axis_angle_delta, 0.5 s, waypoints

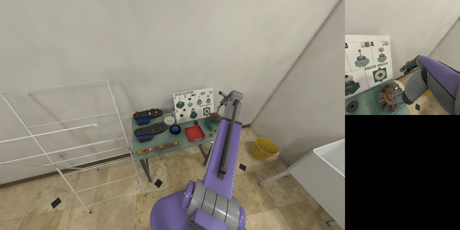R 607 -481 265, 28 19 -94, 57 -82 0, 58, tips 15 11 122, 24 84 123, 6 84 123, -8 32 78, -18 32 70. Base. Camera 33 142 881, 67 -23 -70, -33 -95 0

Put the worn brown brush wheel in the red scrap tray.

position: 0.0 0.0 0.0; rotation: 0.03 -0.59 -0.80 0.2; gripper: 6.6; thumb: 0.0 -2.0 0.0; index: -0.7 1.9 -0.4; middle: -0.1 -4.3 -2.7; ring: 0.0 0.0 0.0; little: 0.0 0.0 0.1
base: 0.0 0.0 0.0
